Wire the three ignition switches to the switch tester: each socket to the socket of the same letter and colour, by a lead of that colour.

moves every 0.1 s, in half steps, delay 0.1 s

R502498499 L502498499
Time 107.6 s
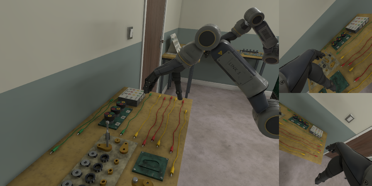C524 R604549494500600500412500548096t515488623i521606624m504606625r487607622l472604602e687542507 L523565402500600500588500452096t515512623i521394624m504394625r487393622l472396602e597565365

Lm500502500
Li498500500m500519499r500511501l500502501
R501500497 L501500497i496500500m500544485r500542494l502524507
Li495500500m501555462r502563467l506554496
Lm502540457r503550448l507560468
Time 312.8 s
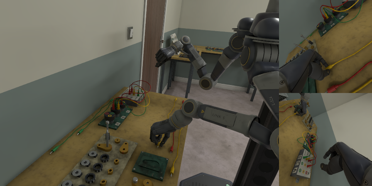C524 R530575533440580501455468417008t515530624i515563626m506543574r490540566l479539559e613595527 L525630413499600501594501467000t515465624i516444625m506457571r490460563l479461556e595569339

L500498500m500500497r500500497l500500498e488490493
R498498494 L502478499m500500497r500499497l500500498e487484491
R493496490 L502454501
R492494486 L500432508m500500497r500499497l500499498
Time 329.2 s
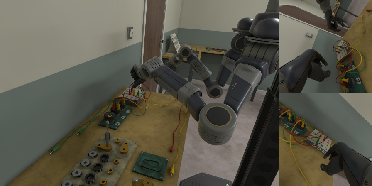C524 R541599521498600497409499541010t515529624i515564625m506544574r490540566l478539560e621602509 L498581462453580536483532407008t515469624i516437625m507457574r490460566l478461560e554566356

R596516542504536499500 L535484504
R596522542503534497500 L532484503
R592532541503532497500 L528486502e503490491
R579546534504528499500 L526488503
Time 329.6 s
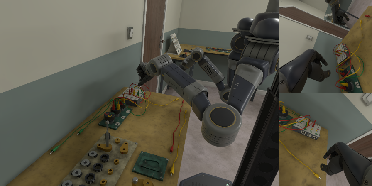C524 R559603529498600499421499561010t515529624i515564625m506544574r490540566l478539560e635604502 L504578463453580536483532407008t515469624i516437625m507457574r490460566l478461560e555566355

R560560526502520499500 L524490503
R538562516502512499500 L520492502
R520554511 L515494502
R509538503 L511496501
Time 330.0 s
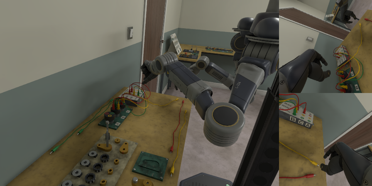C524 R570616534498600501430498571010t515529624i515564625m506544574r490540566l478539560e654600491 L508576463453580536483532407008t515469624i516437625m507457574r490460566l478461560e555565353

R504516501
L504498501
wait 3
R500500500
R500502500
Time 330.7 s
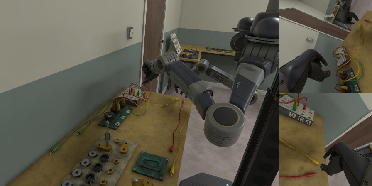C524 R571619535498600501430498571010t515529624i515564625m506544574r490540566l478539560e657599489 L509576463453580536483532407008t515469624i516437625m507457574r490460566l478461560e556565353

hold
R502502499
hold
hold
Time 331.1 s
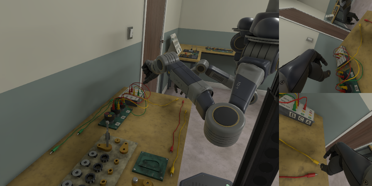C524 R570620535498600501430498571010t515529624i515564625m506544574r490540566l478539560e657599489 L509576463453580536483532407008t515469624i516437625m507457574r490460566l478461560e556565353

R497516497500498500500
R494534494500496500500
R496540493500496500500
R497538497500496500500
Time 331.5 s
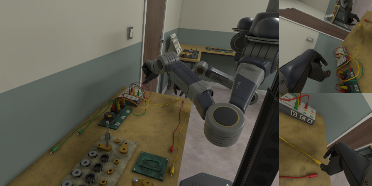C524 R570623534499600501429498570010t515529624i515564625m506544574r490540566l478539560e658599488 L509576463453580536483532407008t515469624i516437625m507457574r490460566l478461560e556565353

R500530500
R502520499
R502510499
hold
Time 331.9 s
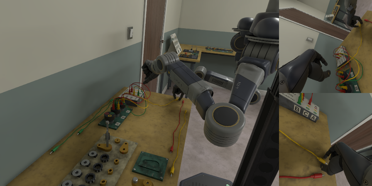C524 R569630533499600501427498569010t515529624i515564625m506544574r490540566l478539560e660598487 L509576463453580536483532407008t515469624i516437625m507457574r490460566l478461560e556565353

Rt501501500
hold
Rt501503500i500497500
Rt500504500i500496500
Ri500496500
Rt501505500i501495500
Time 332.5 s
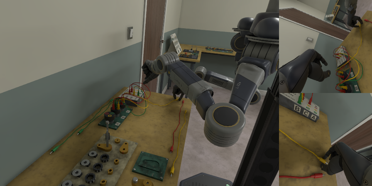C524 R569630533499600501427498569006t514531624i515561625m506544574r490540566l478539560e660598487 L509576463453580536483532407008t515469624i516437625m507457574r490460566l478461560e556565353

Ri501495500
Rt501505500i501495500
Rt501503500i500499500
Rt500505498i500496498m500500499l501501499
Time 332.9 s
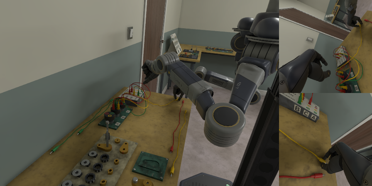C524 R569630533499600501427498569002t515533625i516557626m506544574r490540566l478539560e660598487 L509576463453580536483532407008t515469624i516437625m507457574r490460566l478461560e556565353

Rt501509497i501492497m500500497r500501498l501501498
Rt501512496i502489496r500500497l501500497
R502502501m500500497r500500497l501500497
Rm500500497r500500497
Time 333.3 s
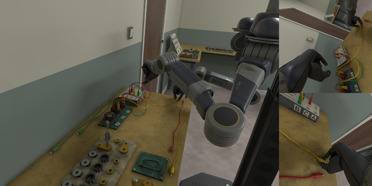C524 R569630533499600501427498569001t515534624i516556625m506544572r490540564l479539558e660598487 L509576463453580536483532407008t515469624i516437625m507457574r490460566l478461560e556565353

R502496501m500500497r500500497l501500498 L502498501
R502478501m500500497r500500497l500500498 L502496506
R500454500 L502494512
R497436497497496503500t502511497m500500497r500501497l500500498 L503494518
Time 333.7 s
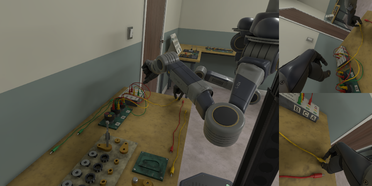C524 R569627533499600501427498569000t514534624i517555625m507544568r490540560l479539555e659598488 L509575464453580536483532407008t515469624i516437625m507457574r490460566l478461560e555564354

R493424496493490504500 L502494520
R488428495486484508500m500500497r500501498l500501498 L503492522
R484440495481476512500 L502492527
R481450493479474515500m500501498r499501498 L501492531
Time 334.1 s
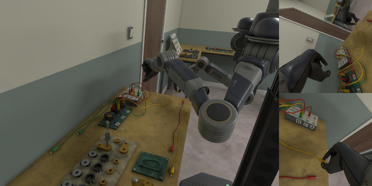C524 R566612532494600493421499562000t514535624i517556625m507544565r490541558l479540552e649602492 L509574469453580536483532407008t515469624i516437625m507457574r490460566l478461560e550563358

R476456491479474515500 L502490535
R473462487479474515500m500501499r500501499l500501499 L503488537e470486526
R471468486479474515500 L503488537e471486528
R469474487479474515500 L503488539e472490532
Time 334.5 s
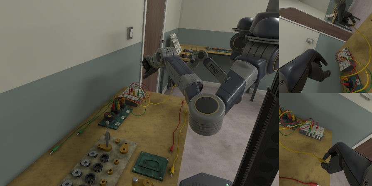C524 R560603529486596476411498545001t514535624i517556625m507545563r490542556l478541551e639603498 L509572476453580536483532407008t515469624i516437625m507457574r490460566l478461560e544561363

R469476487477474515500 L503490539e474492533
R468478485477474515500 L503490539e475490535
R466482485479474515500 L503490539
R466486483479474515500 L504492541
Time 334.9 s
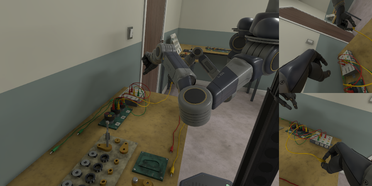C524 R552597525482589457404494526001t514535624i517556625m507546563r490542556l478541551e631603504 L509570485453580536483532407008t515469624i516437625m507457574r490460566l478461560e538559371

R466486483479474515500 L506492540
R464486484479474515500 L505494538
R464488484479474515500 L507496538
R463488482479476515500 L509500535
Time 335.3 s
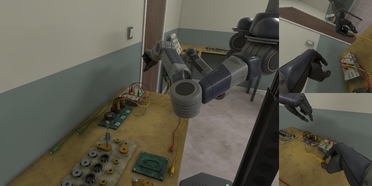C524 R544594521484579441401486508001t514535624i517556625m507546563r490542556l478541551e624602510 L509569494453580536483532407008t515469624i516437625m507457574r490460566l478461560e534558379

R463488482477476515500 L510504533
R461486483477474515500 L513510528
R461486481479474515500 L515512523
R458486479479474515500 L515516514
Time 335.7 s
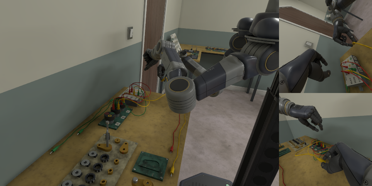C524 R535591516489566426404475491001t514535624i517556625m507546563r490542556l478541551e616600515 L511570501453580536483532407008t515469624i516437625m507457574r490460566l478461560e533559385

R458486479479476515500 L513518509
R456486478479476515500 L514516504e502506501
R453486477481476514500 L513514500
R455484476483478513500t503511497r499501500 L510512499
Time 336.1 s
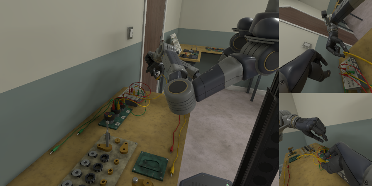C524 R527588512497554416409464479001t514535624i517556625m507546563r490542556l478541551e608597518 L514574503453580536483532407008t515469624i516437625m507457574r490460566l478461560e534561386

R463486480486484510500 L510510499
R479492487491492505500 L506504498
hold
hold
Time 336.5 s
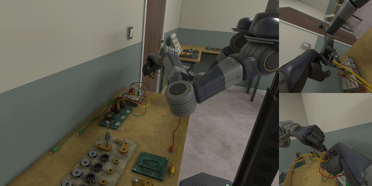C524 R518585508505545411415455472001t515535624i517556625m507546563r490543556l478541551e600592521 L515576503453580536483532407008t515469624i516437625m507457574r490460566l478461560e535562386

hold
L502500499
hold
hold
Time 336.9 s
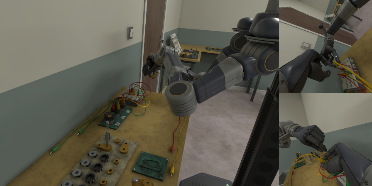C524 R519585508505545411415455473001t515535624i517556625m507546563r490543556l478541551e600592521 L515576503453580536483532407008t515469624i516437625m507457574r490460566l478461560e535563386

L521510500502502501500
L539522499506502505500
L539522499
L531516499502500501500
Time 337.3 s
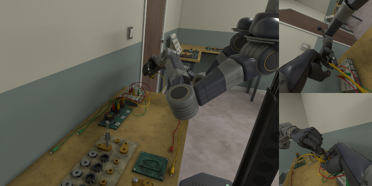C524 R519585508505545411415455473001t515535624i517556625m507546563r490543556l478541551e600592521 L519579503452579538481533408008t515469624i516437625m507457574r490460566l478461560e537567385

L516508499
hold
L502500499
hold
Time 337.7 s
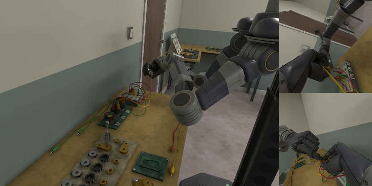C524 R519585508505545411415455473001t515535624i517556625m507546563r490543556l478541551e600592521 L523581503451578539481534408008t515469624i516437625m507457574r490460566l478461560e540570385

hold
hold
hold
L501500498
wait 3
Lt500495500i500504500
hold
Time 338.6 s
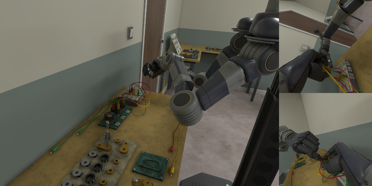C524 R519585508505545411415455473001t515535624i517556625m507546563r490543556l478541551e600592521 L523581503451578539481534408007t515469624i516437625m507457574r490460566l478461560e540570385

Lt500495500i500504500
Lt500495500i500504500
Lt500495500i500504500
Lt500498499i500501499
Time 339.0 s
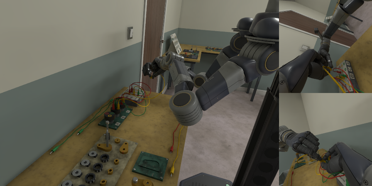C524 R519585508505545411415455473001t515535624i517556625m507546563r490543556l478541551e600592521 L523581503451578539481534408000t515464625i516441626m507457574r490460566l478461560e540570385

Lt501495498i501505498m500500499r500500498l501499498
Lt501493497i501507497m500500497r500500497
Lr500500497l501500497
Lm500500497r500500497l500500497
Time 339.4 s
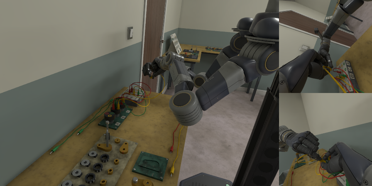C524 R519585508505545411415455473001t515535624i517556625m507546563r490543556l478541551e600592521 L523581503451578539481534408000t515462624i516443625m507456572r490460564l479460558e540570385

Lm500500497r500500497
Li501505499m500500497r500500497l500500498
Lm500500497r500500497l501499498
Rt501506498i500495498
Rt501500500i500499500 Lm500500497r500499498l500499498
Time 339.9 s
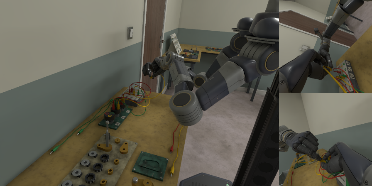C524 R519585508505545411415455473001t515535624i517556625m507546563r490543556l478541551e600592521 L523581503451578539481534408000t515462624i516443625m507456567r490460559l479460554e540570385

Rt500498500i500501500
Rt500498500i500503500
Rt500497500i500504500 Lm500499499r500498499
hold
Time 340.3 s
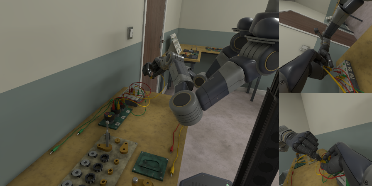C524 R519585508505545411415455473005t515532624i516559625m507546563r490543556l478541551e600592521 L523581503451578539481534408000t515462624i516443625m507456565r490459558l478459552e540570385

Ri499504500m500498503r500499502l500499501
Rm500500504r500498506l501498505
Rm500499507r500499505
Rm500500504
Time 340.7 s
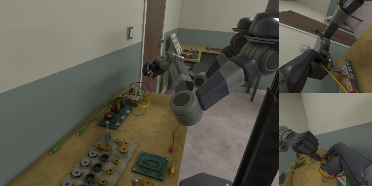C524 R519585508505545411415455473008t515530624i516562625m507545566r490541560l478540554e600592521 L523581503451578539481534408000t515462624i516443625m507455564r490458557l478459552e540570385

R502494514r500500502l500500502
R499482538m500500502r500500502e487482531
R497478553507500504500r500500502l500500502 L497498503499500498500
R496482556516500512500m499500502r500500502 L490500514498498492500
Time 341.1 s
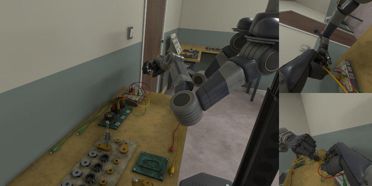C524 R518583515504547412416454472008t515530624i515563625m507544571r490541563l478539557e598589526 L522581503452579539481534408000t515462624i516443625m507455564r490458557l478459552e540570385

R494488550524498518500m499500502l501500502 L480502523495494489500
R494496544529500520500m500500502r500500501 L473504529492490486500
R495502537529500520500m500500502r500499501 L470502532490490482500
R495504533529500520500 L470502532492490480500
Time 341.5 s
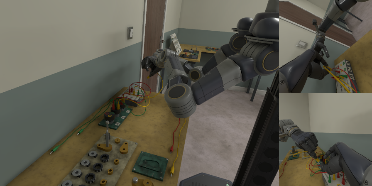C524 R516582526496563423423449462008t515530624i515563625m506544573r490541565l479539559e595584532 L517582510459586531491530405000t515462624i516443625m507455564r490458557l478459552e535565394

R495504531529500520500r500499501 L471502530492490480500
R494506529527500521500 L473502527492490480500
R494508527527500521500 L473502527490490480500e484468545
R494508527529500520500 L473502527490490482500e487468548
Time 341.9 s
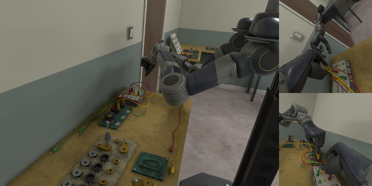C524 R514585533485577438431447450008t515530624i515563625m506544574r490540566l479539559e595582536 L510584516472593522503524403000t515462624i516443625m507455564r490458557l478459552e531559404

R496508526530500522500 L473504527492490481500e492474548
R495508525529500520500 L475508527492490480500
R495510525529500520500 L475510527490488480500
R495508525529500520500 L474514525490488482500
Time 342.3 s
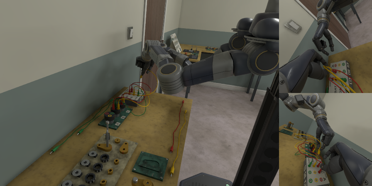C524 R512587540474585454438449440008t515530624i515563625m506544574r490540566l479539559e596582537 L505585521484598514512516402000t515462624i516443625m507455564r490458557l478459552e530555412

R496510526527500521500 L474518525492490481500
R496510526527500521500 L475524522492490481500t501495499i501506498
R496510526529500520500 L479532519492490480500
R494510527529500520500 L484540515490490480500
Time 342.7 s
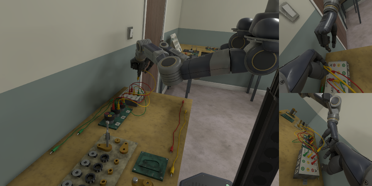C524 R510590548458588476447455428008t515530624i515563625m506544574r490540566l479539559e598583538 L499592527500600505523505403000t515462624i517444625m507455564r490458557l478459552e532551427

R492512530529500520500 L488544510493492485500
R493514531529500520500 L495542504498496494500
R493514531527500521500 L499538498
R492512530524500518500 L501530496
